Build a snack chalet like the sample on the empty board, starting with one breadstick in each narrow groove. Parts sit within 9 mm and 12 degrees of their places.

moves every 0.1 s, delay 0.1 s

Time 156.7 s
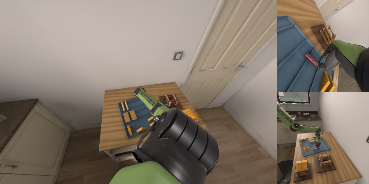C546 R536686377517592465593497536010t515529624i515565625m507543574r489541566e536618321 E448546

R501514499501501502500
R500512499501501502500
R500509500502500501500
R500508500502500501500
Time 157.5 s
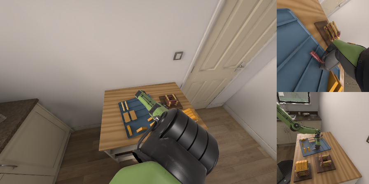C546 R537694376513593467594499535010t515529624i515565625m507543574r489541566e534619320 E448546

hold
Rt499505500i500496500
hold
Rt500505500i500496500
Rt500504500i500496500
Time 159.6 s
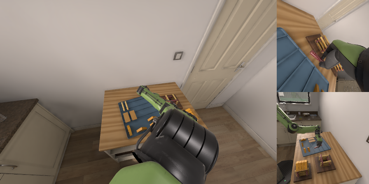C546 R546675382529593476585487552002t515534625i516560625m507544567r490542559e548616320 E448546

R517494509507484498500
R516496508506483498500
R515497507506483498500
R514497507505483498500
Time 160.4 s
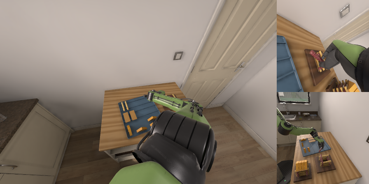C546 R560672391538592508549473582002t515534625i516560625m507544567r490542559e574606315 E448546

R516497509501483497500
R517497509499483496500
R518497510498483496500
R518496511498482496500
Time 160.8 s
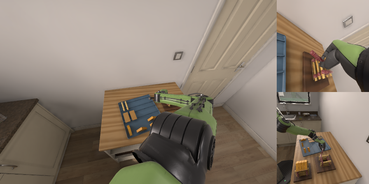C546 R567671395539590518526471592002t515534625i516560625m507544567r490542559e582595316 E448546

R519496512497483496500
R521496512495483496500
R523497513494484496500
R524497515494485497500
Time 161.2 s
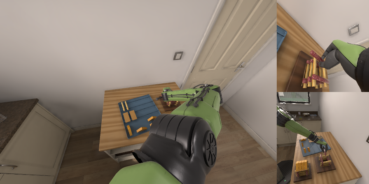C546 R575669400540589523501475597002t515534625i516560625m507544567r490542559e586582320 E448546

R527498517494487500500
R526502516495490502500
R520508512498493503500
R510510506
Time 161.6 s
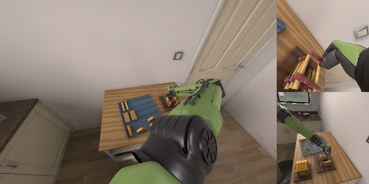C546 R586669406536591522484482597002t515534625i516560625m507544567r490542559e586576322 E448546

R503505502500499501500
hold
hold
R499500500
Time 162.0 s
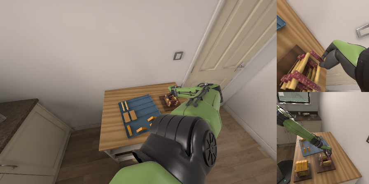C546 R587671407534591523483482597002t515534625i516560625m507544567r490542559e586581320 E448546

R500503500t502506498m500500499
R500508500501499500500
R500512500
R500511501
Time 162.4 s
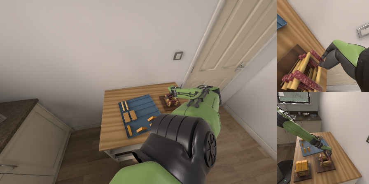C546 R587674407534591523482482597002t516535624i516560625m507544566r490542559e586584319 E448546

R499509500
R499506500
R500504500
hold
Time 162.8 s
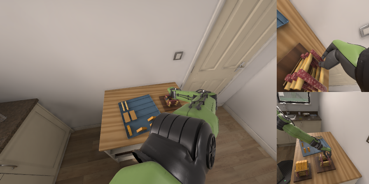C546 R587677408534591524482482597002t516535624i516560625m507544566r490542559e584590317 E448546

hold
hold
Rt499506498
Rt499504499i500496499
Rt500501500i500499500
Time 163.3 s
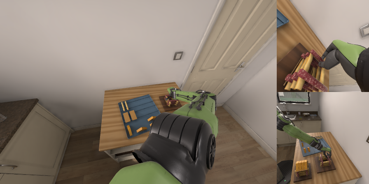C546 R587678408534591524482482597002t516535624i516560625m507544566r490542559e584591317 E448546

Rt501499500i500501500
Rt501498500i500502500
Rt501497500i500503500
Rt500497500i500503500
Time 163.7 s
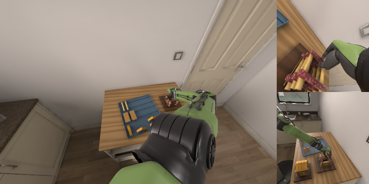C546 R587677408534591524482482597005t516533624i516561625m507544566r490542559e584591317 E448546

Rt500497500m500500502r500499502
Rt499498500m500498504r500499504
Rr500499505
Ri499500500m500499503
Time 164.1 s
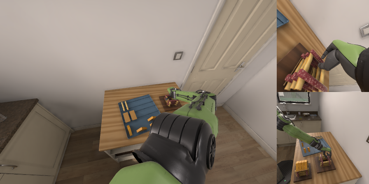C546 R587677408534591524482482597009t516529624i516564625m507543568r490541561e584590317 E448546

Rm499500502r500500502
Rm499500502r500500502
hold
R500498500t500498500i500501500m500501502
R501491500
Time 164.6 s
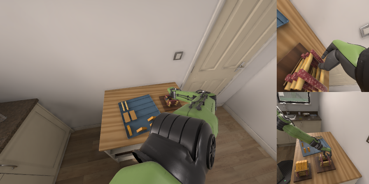C546 R587677408534591524482482597009t515529624i515565625m506542572r490540566e584590317 E448546

R500482502i500501500
R489475507500496500500m500501501
R475472513500492501500m500501501
R465472517500489501500
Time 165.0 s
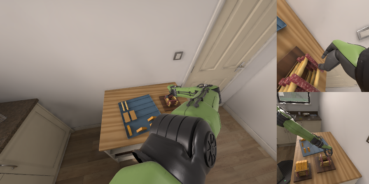C546 R584670410533591525478481596012t515527624i515566626m506543573r490540566e585583320 E448546

R460473518500487501500
R457474518500486501500
R456475516501486501500
R456475514501485501500
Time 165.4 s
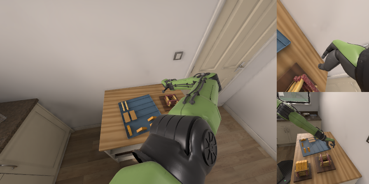C546 R568659417526591531461481590012t515527624i515566626m506543574r490540566e582571327 E448546

R456474513501485501500
R455474511500484501500
R455474508500484500500
R454475505500484500500
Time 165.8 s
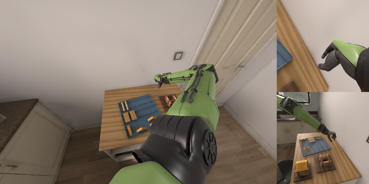C546 R549648423518591536443480579012t515527624i515566626m506543574r490540566e577564333 E448546

R454475503500484500500
R454474500500484500500
R454474498500484499500
R454475495500483499500
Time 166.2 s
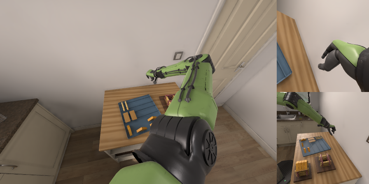C546 R530638424510591540426480564012t515527624i515566626m506543574r490540566e571556337 E448546

R454476493500483499500
R454476490500483498500
R455477487499482498500
R457478484499482497500
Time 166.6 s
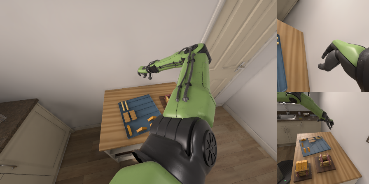C546 R510627420502591541412482544012t515527624i515566626m506543574r490540566e564547341 E448546

R459479482499483497500
R461480480499483497500
R462480478499483497500
R464481476499483496500
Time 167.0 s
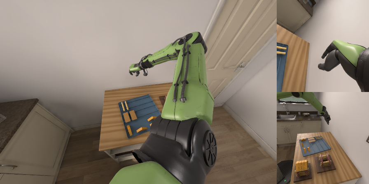C546 R493619413496592540403487521012t515527624i515566626m506543574r490540566e556538343 E448546

R466482475499483496500
R468484473498483495500
R469485471498483495500
R472486470498483495500
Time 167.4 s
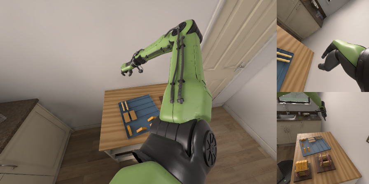C546 R479612402494593537400494497012t515527624i515566626m506543574r490540566e547529343 E448546

R474487469498483495500
R477489469498484494500
R480490470498485494500
R485492474498487495500
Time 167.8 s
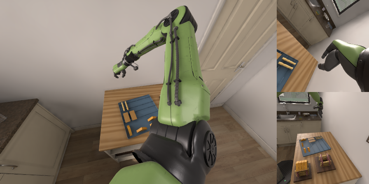C546 R469607389493594533403502474012t515527624i515566626m506543574r490540566e538521342 E448546

R489494480498490496500
R495497489499495498500
R499499496
hold
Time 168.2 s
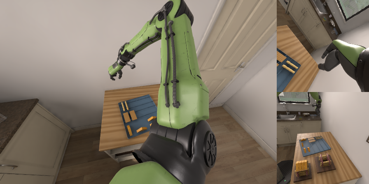C546 R465605383494595531407507463012t515527624i515566626m506543574r490540566e533516340 E448546

hold
hold
hold
R499500500
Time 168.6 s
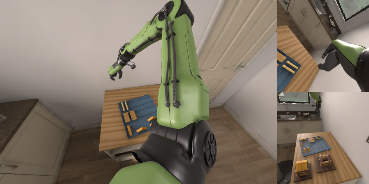C546 R465605382494595531407506463012t515527624i515566626m506543574r490540566e533516340 E448546

R499503500e499504500
R500508500e500509500
R500512500e500513500
R500515500e500516500
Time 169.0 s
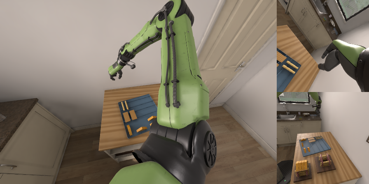C546 R465605382494595531407506463012t515527624i515566626m506543574r490540566e533515340 E448546

R500519500e499519500
R500523500e499521500
R499526500e499523501
R499528500e499524501
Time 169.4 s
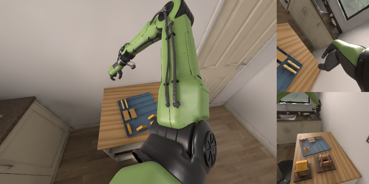C546 R465606383494595531407506463012t515527624i515566626m506543574r490540566e533515340 E448546

R499526500e499524500
R499525500e499523500
R499523500e500523500
R499524500e500523500
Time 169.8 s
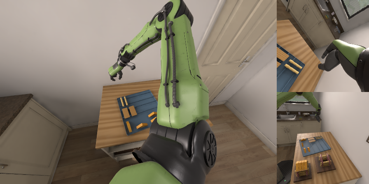C546 R465607382495595531407507463012t515527624i515566626m506543574r490540566e533515340 E448546

R499523500e500523500
R499524500e500523500
R499524500e500523500
R499524500e500523500
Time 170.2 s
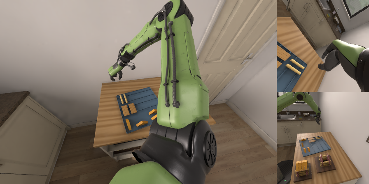C546 R465607382495595531407507463012t515527624i515566626m506543574r490540566e533515340 E448546

R499524500e500523500
R499524500e500523500
R499524500e500523500
R499524501e500523500
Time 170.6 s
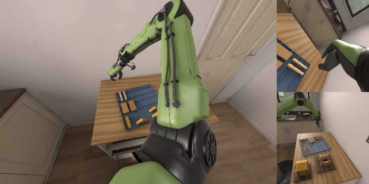C546 R465607382495595531407507463012t515527624i515566626m506543574r490540566e533515340 E448546

R499524501e500523500
R499524500e500523500
R499524500e500523500
R499523500e500523500
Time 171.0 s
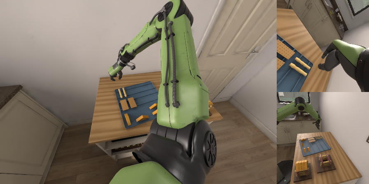C546 R465607382495595531407507463012t515527624i515566626m506543574r490540566e533515340 E448546

R500524500e500523500
R500523500e500523500
R499525500e499524500
R499524501e499523500
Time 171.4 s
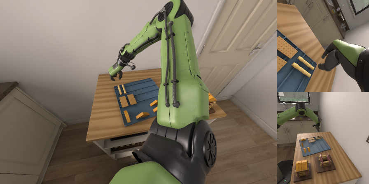C546 R465606382494595531407507463012t515527624i515566626m506543574r490540566e533515340 E448546

R499524500e499523500
R499524500e500523500
R500524500e500523500
R500522500e500523500
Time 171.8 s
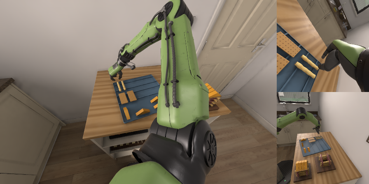C546 R465606382495595531407507463012t515527624i515566626m506543574r490540566e533515340 E448546

R499519500e500522499
R499515500e500519499
R500511500e500513500
R500507500e500508500
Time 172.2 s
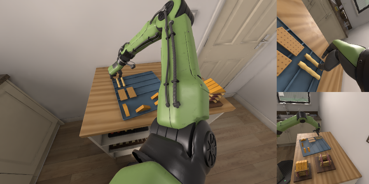C546 R465605382494595531407506463012t515527624i515566626m506543574r490540566e533515340 E448546

hold
hold
hold
hold
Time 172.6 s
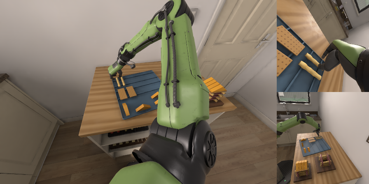C546 R465605383494595531407506463012t515527624i515566626m506543574r490540566e533516340 E448546

R500507499502500500500
R500513499505501500500
R500516499506501500500
R500515499506501500500
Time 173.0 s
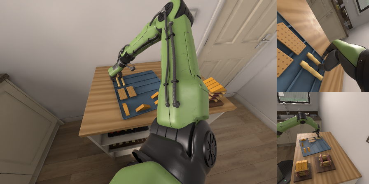C546 R465608383494594535407508464012t515527624i515566626m506543574r490540566e533516340 E448546

R500512499506500500500
R500509499505500500500
R500507500504500499500
R500506500
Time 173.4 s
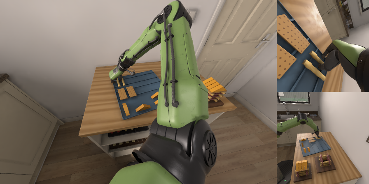C546 R465613383495591542407510465012t515527624i515566626m506543574r490540566e533518341 E448546

hold
R500502499501500500500
hold
hold
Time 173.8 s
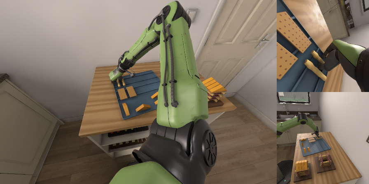C546 R465614383495590544407512465012t515527624i515566625m506543574r490540566e532518341 E448546

Rt500504500i500496500
R500500500t500505500i501495500
Rt500505500i501494500
Rt500505500i501494500
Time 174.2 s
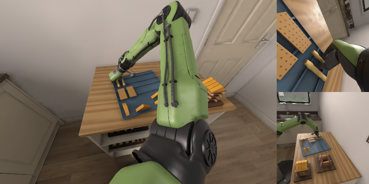C546 R465614383495590544407512465007t515531624i515563626m506543574r490540566e532518341 E448546

Rt500502500i500497500
Rt500504498i500496498m500500499r500500499
Ri500496498m500500497r500500497
Rt500505499i501495499
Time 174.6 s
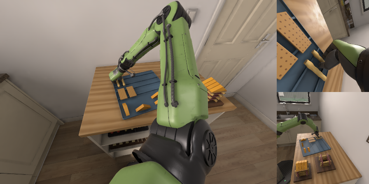C546 R465614383495590544407512465004t515533624i516560625m506544573r490540566e532518341 E448546

Rm500500497r500500497
Rm500500497r500500497
Rr500501498
hold
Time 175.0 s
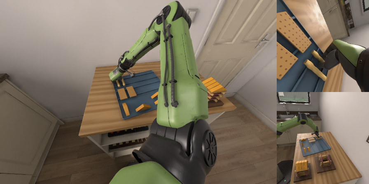C546 R465614383495590544407512465004t515533625i516560626m506544569r490541561e532518341 E448546

R500497500
R500492500e500492500
R500485500e500486500
R500480499e501481500
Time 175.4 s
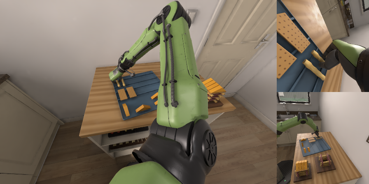C546 R465614383495590544407512465004t515533625i516560626m506544569r490541561e532519341 E448546

R500475499e502477500
R501471499e503476499
R501471500e503476499
R501474500e501477500
